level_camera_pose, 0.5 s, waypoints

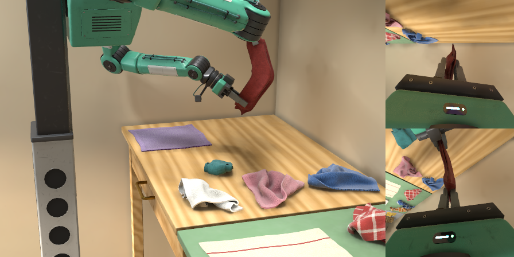R 219 298 1980, 36 93 -12, 29 1 96, 6. L 187 518 1974, 80 57 -18, 22 1 98, 20. Base. Camera 846, 0 30 95, 100 0 0
R555575745536593488529501596006 L547629744580557482522501598020 B500500500

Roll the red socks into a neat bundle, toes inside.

R555575745536593488529501596005 L547630743580557482522501598012
